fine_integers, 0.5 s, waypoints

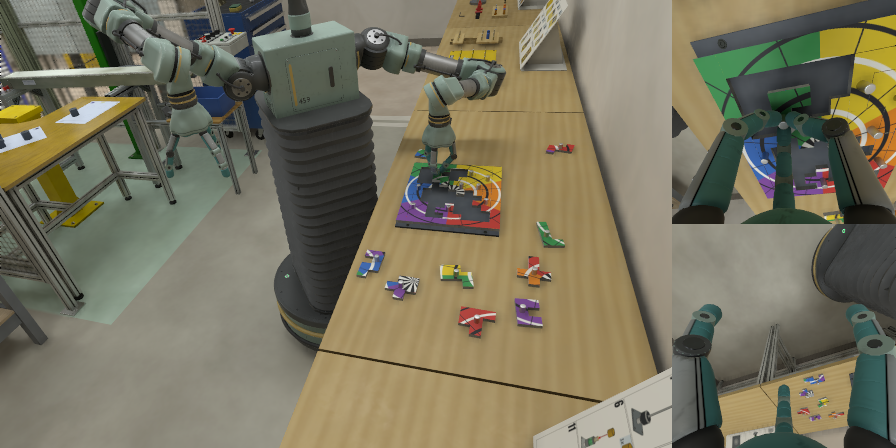R 361 -376 1081, 0 0 -100, 0 100 0, 142, tips 0 -82 147, 71 41 147, -71 41 147. L 353 272 863, 0 0 -100, 31 95 0, 7, tips 0 11 145, 10 -6 146, -10 -6 146. Base. Camera 1393 -356 1578, -77 21 -60, 34 93 -11
36101,-37605,108054,0,-31394,-29,14210,0,-8181,14668,7069,4080,14675,-7070,4080,14674,35312,27189,86275,-4847,-31016,-6,655,0,1087,14541,1012,-588,14593,-977,-559,14589,0,0,0

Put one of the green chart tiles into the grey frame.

36096,-37597,108054,-1,-31404,-28,14210,0,-8180,14669,7068,4079,14675,-7068,4079,14675,35373,27257,85622,-4847,-31017,-10,0,0,145,14069,-207,142,13867,219,67,13886,0,-1,2
